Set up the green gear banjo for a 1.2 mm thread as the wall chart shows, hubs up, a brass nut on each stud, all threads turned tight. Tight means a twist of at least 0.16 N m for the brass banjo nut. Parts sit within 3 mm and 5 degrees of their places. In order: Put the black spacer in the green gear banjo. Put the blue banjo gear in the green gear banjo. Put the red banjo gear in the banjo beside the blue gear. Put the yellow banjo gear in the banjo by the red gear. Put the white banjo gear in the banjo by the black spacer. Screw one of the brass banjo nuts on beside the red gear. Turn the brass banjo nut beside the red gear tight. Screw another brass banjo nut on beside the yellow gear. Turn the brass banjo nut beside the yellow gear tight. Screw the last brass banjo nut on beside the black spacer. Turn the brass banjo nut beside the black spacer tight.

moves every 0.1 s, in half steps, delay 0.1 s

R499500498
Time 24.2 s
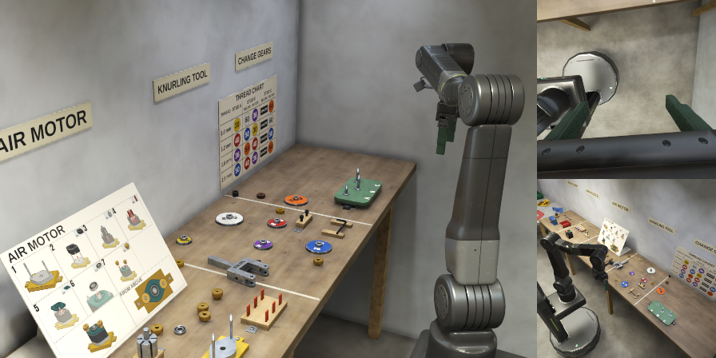C522 R618628623500600500545500589110e608573531

B502497500
R499498498 B507489500
B515478500
B522467500
B527459500
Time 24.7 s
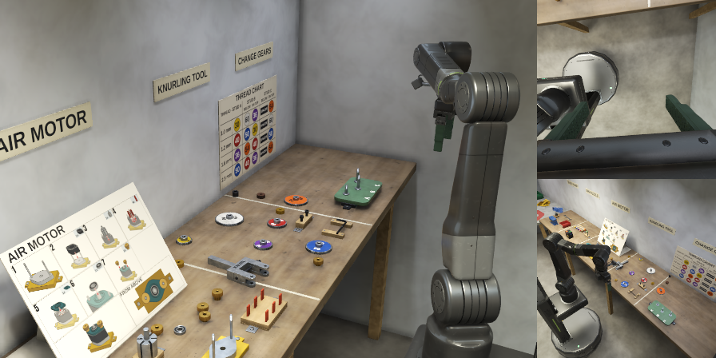C522 R617628630500600500545500589110e607573536

B531453501
B533450501
B534450500
B533452500
B529456500
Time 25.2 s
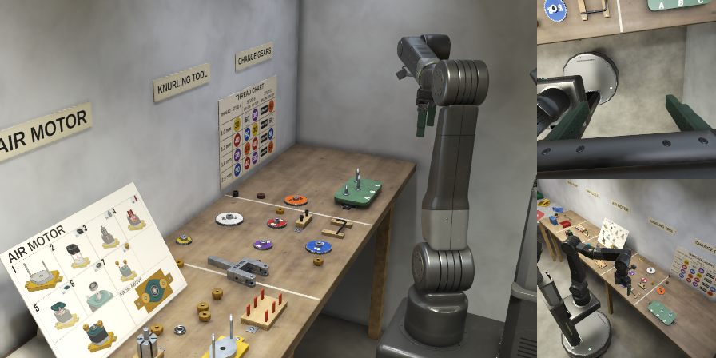C522 R613628662500600500545500589110e603573567

B525462500
B519471500
B512482500
B505492500
hold
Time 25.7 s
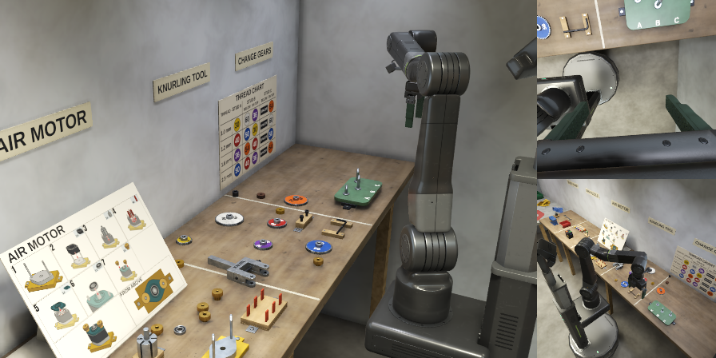C522 R610628682500600500545500589110e601572589

hold
hold
hold
hold
hold
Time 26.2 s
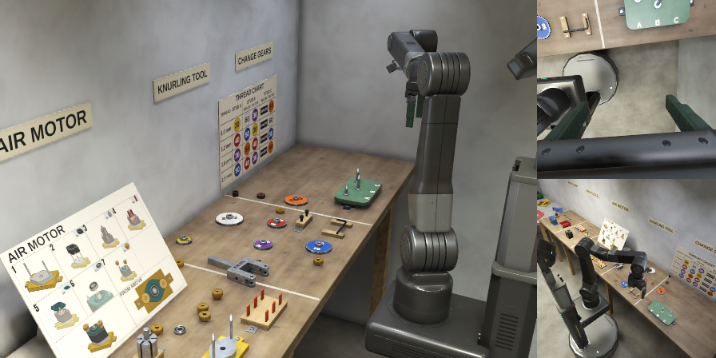C522 R611628682500600500545500589110e601573590

R475508504500500500460
R449518514501500502460
R426526522502500504460
R411532526502500504500
R404536529503500505460
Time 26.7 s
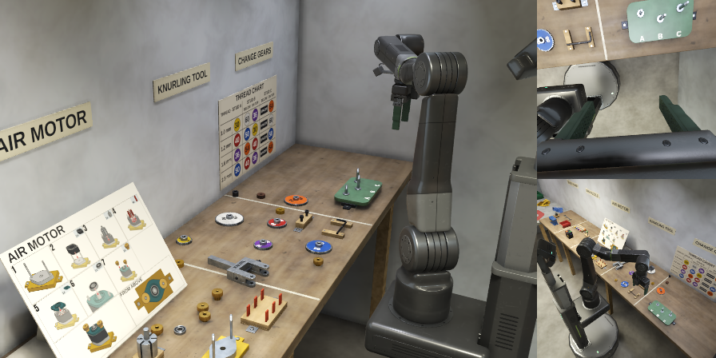C522 R599632686498600501545500589081e599573592

R402536529503498505471
R402534529503498505500
R402534529504500507500
R403536530504500507500
R403536530504498507500
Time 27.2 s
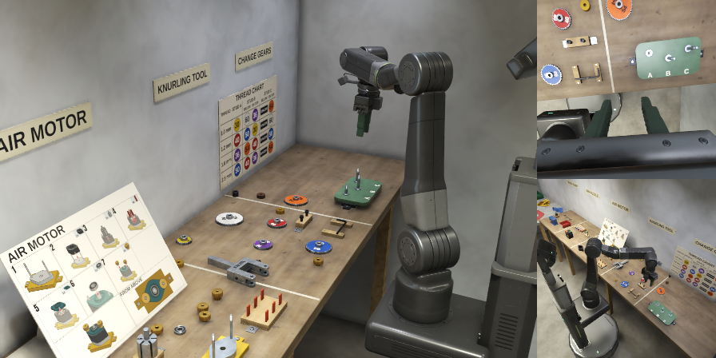C522 R574642693495600503545500590042e593575601

R403534530504498507500
R403534528503500505500
R403534528503500505500
R403534528504500507500
R404534529504498507500
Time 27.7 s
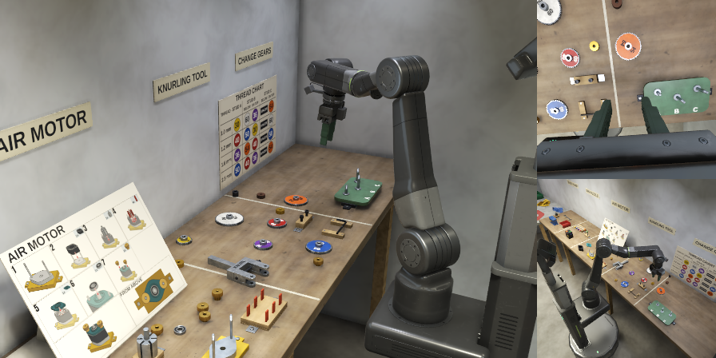C522 R544653703489599505544500590042e583579613

R404534529504498507500
R404536529504500507500
R404534529504500507500
R404534529503498505500
R405534527503498505500
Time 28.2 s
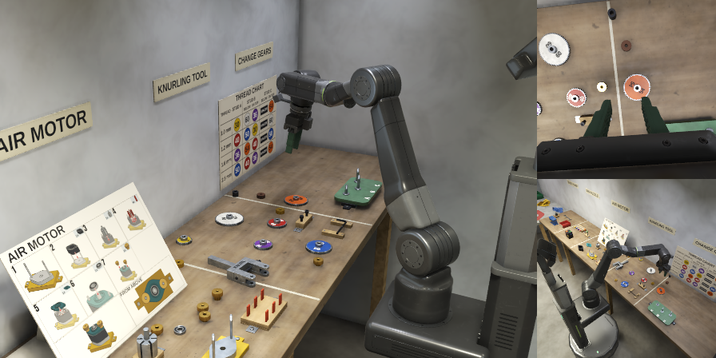C522 R517663712484598508543500590042e569587624

R405534527504500507500
R406534529504500507500
R406538529504500507500
R408544528503500505500
R413552525503498505500
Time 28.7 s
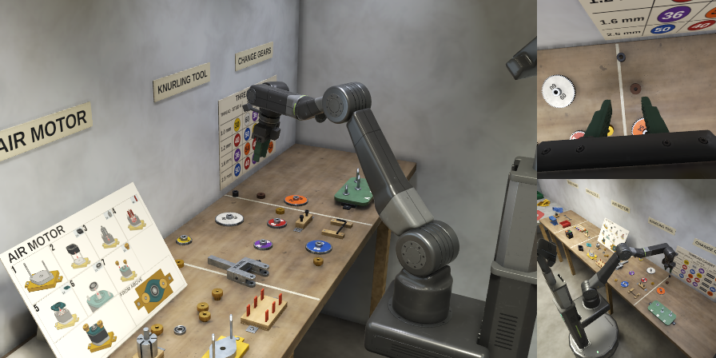C522 R491674720479597510543500591042e553602635

R419560524
R434570520502500504500
R450576513
R473564508
R489546501
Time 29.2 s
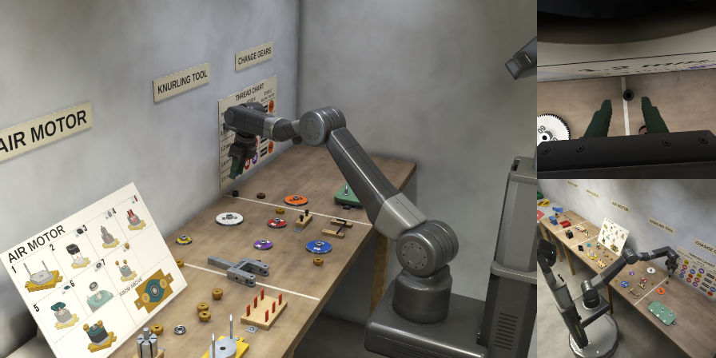C522 R472693726477597511542500591042e538621644

R497524499
hold
hold
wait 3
R502496495
hold
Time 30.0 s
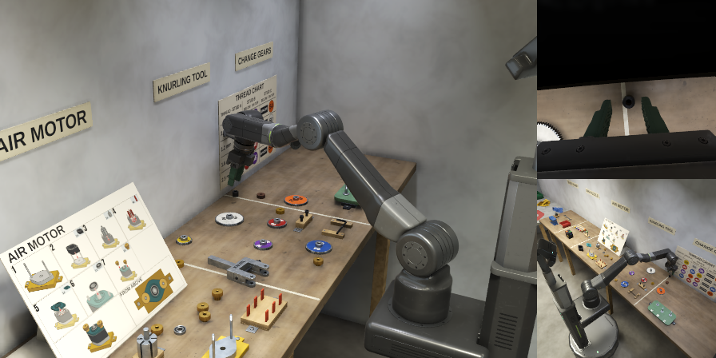C522 R471697727476597511542500591042e537624645

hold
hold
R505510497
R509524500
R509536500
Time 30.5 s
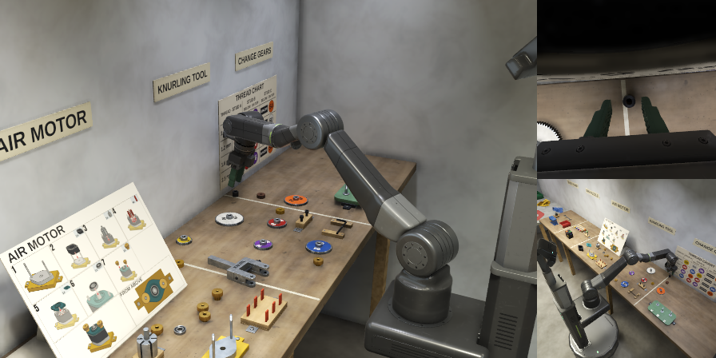C522 R472698726476597511542500591042e537623645

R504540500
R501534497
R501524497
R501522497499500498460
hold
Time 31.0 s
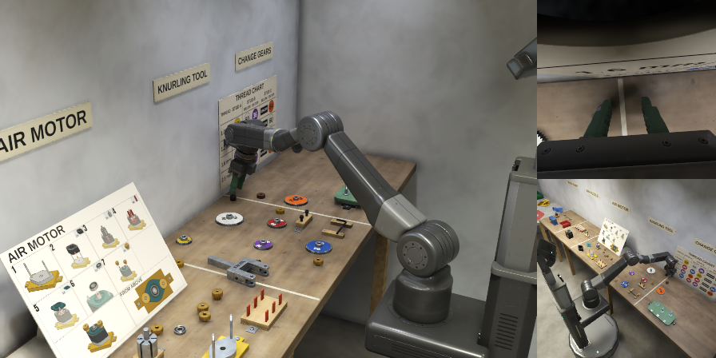C522 R472705727475596511542500591042e537625646

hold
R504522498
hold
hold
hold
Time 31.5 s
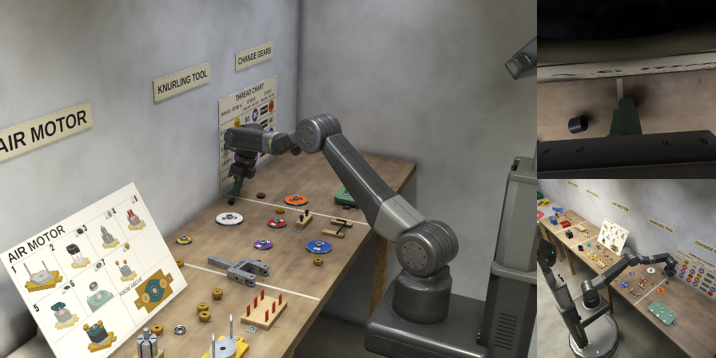C522 R473709727477597510542501591000e536627646

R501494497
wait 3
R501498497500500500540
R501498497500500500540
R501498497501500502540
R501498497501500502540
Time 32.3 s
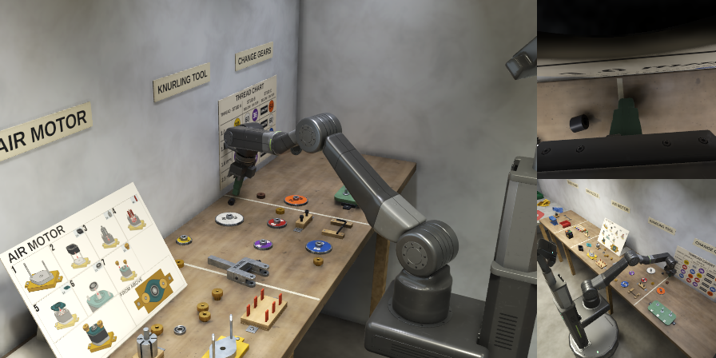C522 R473708727477597511542500591000e536626646

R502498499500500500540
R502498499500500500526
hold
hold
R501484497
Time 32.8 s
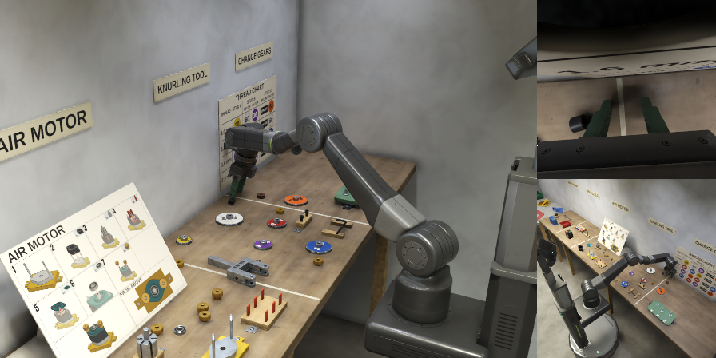C522 R473708727476597511542500591042e536626646

R501462497
R501450497
R501452497
R501464497
R501482497
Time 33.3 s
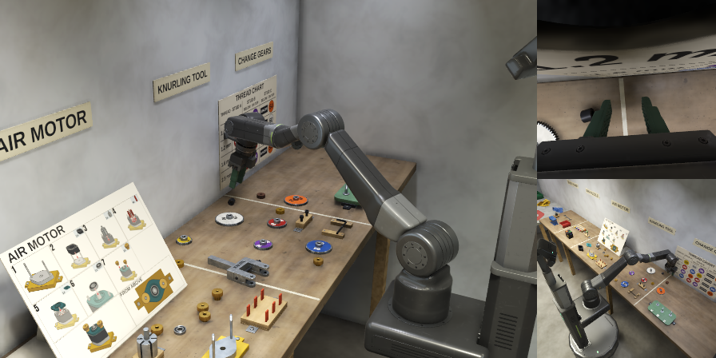C522 R473699727476597511542500591042e537623645

hold
hold
hold
R501498493501508502492
R500498488503520505500
R498498480506536511500
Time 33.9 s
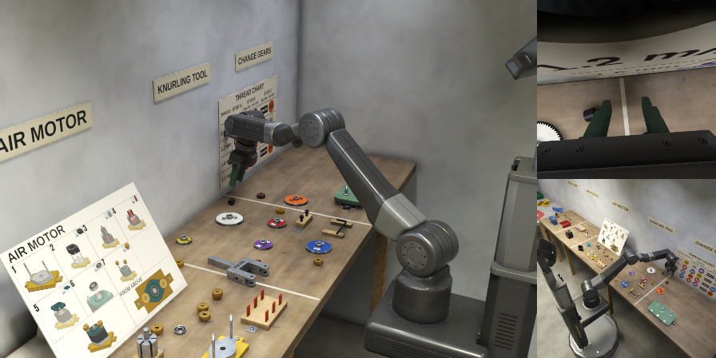C522 R473698726476596512546500589042e538622644

R497498474509550516500
R497498470512558518500
R499500469515564519500
R498502467516566516500
R498502467517566514500
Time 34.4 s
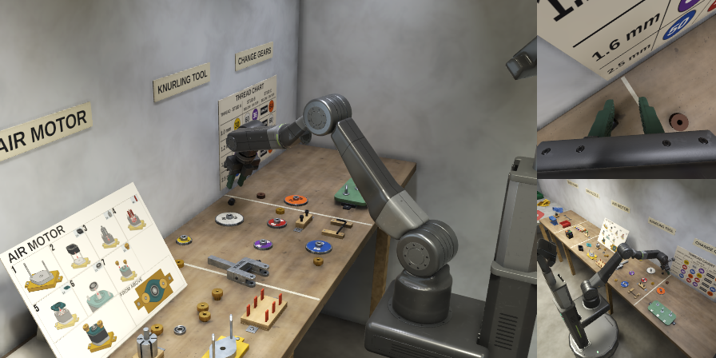C522 R472698719474590536584503554034e540609633

R497504470520564512500
R497502470522562511500
R498502471521560509500
R499504473521558505500
R500504479517546502500
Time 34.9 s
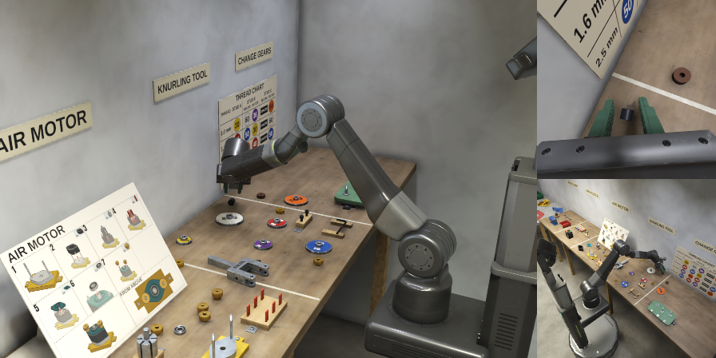C522 R471699711495579562600507499034e535608623

R500502487511530503500
R501498493505516502500
hold
hold
R503498501
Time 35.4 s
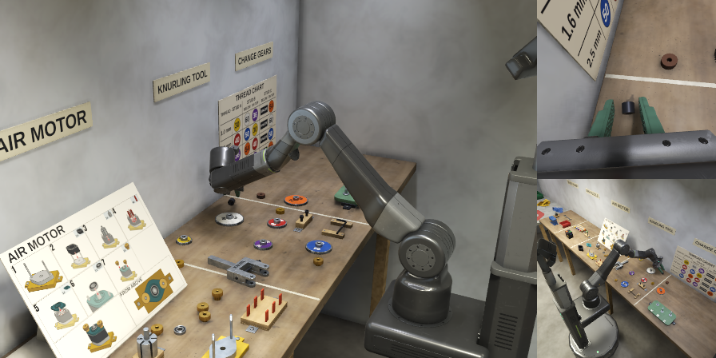C522 R470700708507574567598508480034e529612621

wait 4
R502500499
hold
hold
hold
R502514499
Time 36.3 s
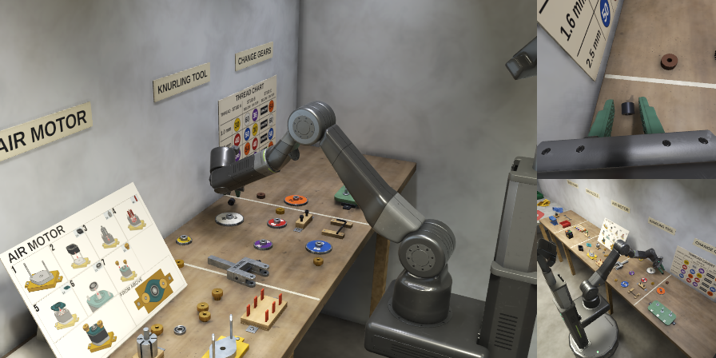C522 R471700709507574567598508480034e529612621

R502530499500502500500
R502534499
R502528499
R504516498
hold
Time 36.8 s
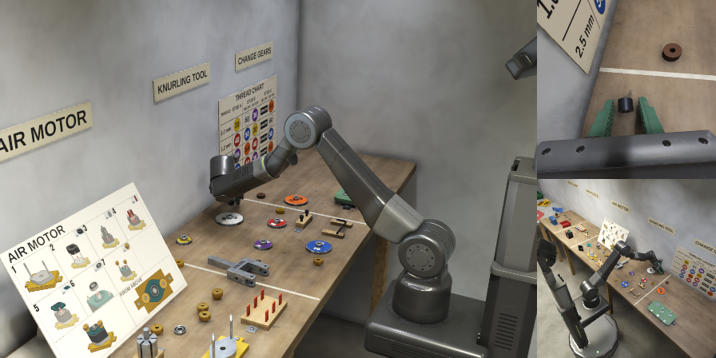C522 R471707709508574567597508479034e527615622

hold
R502498499500500500466
hold
hold
hold
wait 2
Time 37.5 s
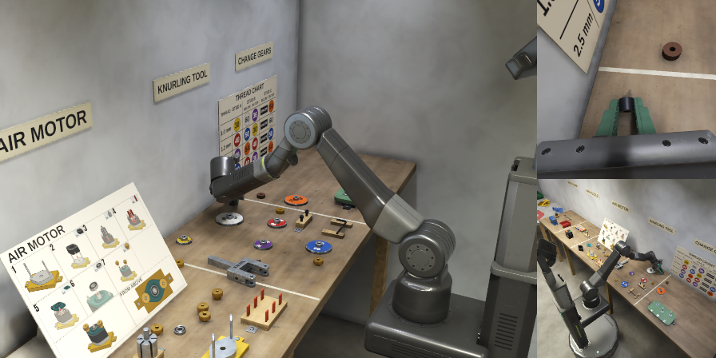C522 R471708709508574567597508479021e527615623

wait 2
R500472500
R502444499
R509422500
R515414503500502500500
R535418510494506501500
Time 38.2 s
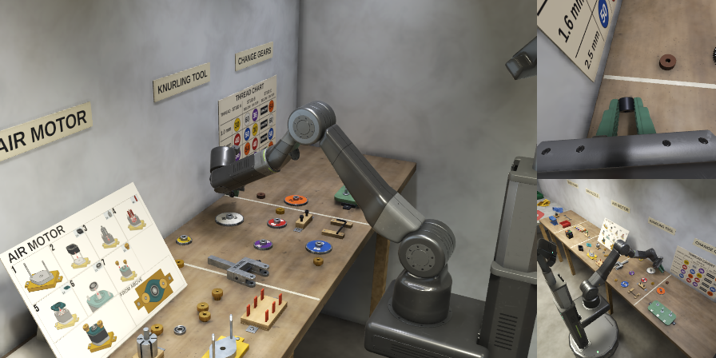C522 R471698709508574567598508479021e530610621

R556432519488512502500
R572452524478522505500
R581468527470530507500
R586482528465536510500
R589490529462538514500
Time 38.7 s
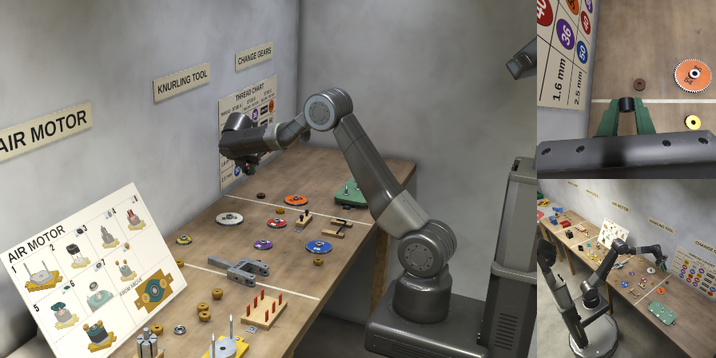C522 R485682714513582555594508466021e540602623

R589494529461538517500
R589496529463540520500
R591498528465540524500
R591498528469540526500
R589498529471540527500
